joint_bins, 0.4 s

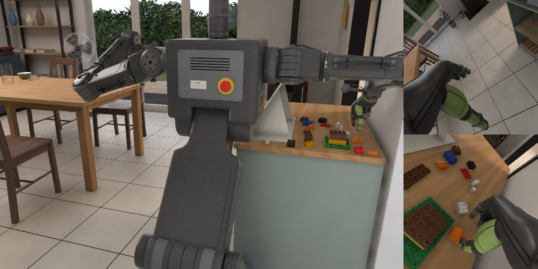R joints 73 91 -88 101 87 -39 -1, 436 -471 882, 0 -2 -100, 98 20 0, 31, tips 15 15 124, 15 79 125, 6 44 74, -10 40 66, -21 39 60. L joints -3 69 34 118 72 -90 16, 388 444 1028, 0 0 -100, -100 0 0, 96, tips 15 12 123, 21 -106 124, 4 -106 125, -13 -107 122, -28 -104 102. Torso joints 398. Base. Camera -982 -286 1265, 90 31 -31, 32 -95 0

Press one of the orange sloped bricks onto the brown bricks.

123 130 126 132 101 134 174 83 128 128 128 128 128 128 128 128 128 128 128 128 128 128 128 128 128 128 128 128 128 128 255 128 128 128 128 128 128 128 128 128 128 128 128 128 128 128 128 128 128 128
